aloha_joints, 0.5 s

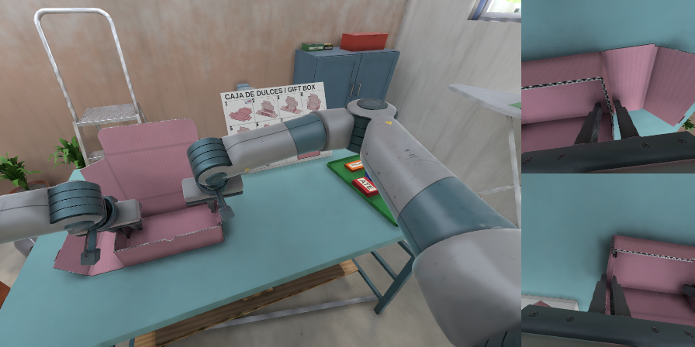R joints 92 26 -94 120 -116 90 -82, 595 -70 855, 45 -2 -89, 5 100 0, 8. L joints 91 40 -100 122 53 -78 86, 637 166 820, 53 -1 -85, 3 100 0, 30. Torso joints 574. Base. Head -21 37. Camera 132 -31 1315, 74 -28 -61, -35 -94 0
[1.587, 0.706, -1.746, 2.121, 0.927, -1.354, 1.497, 0.23, 1.613, 0.462, -1.634, 2.097, -2.021, 1.573, -1.440, 0.06, 0.574, 0.000, 0.000, 0.000, -0.360, 0.650]

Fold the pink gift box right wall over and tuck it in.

[1.674, 0.731, -1.702, 2.222, 1.034, -1.430, 1.521, 0.24, 1.605, 0.461, -1.636, 2.091, -2.022, 1.564, -1.441, 0.04, 0.573, 0.000, 0.000, 0.000, -0.360, 0.650]
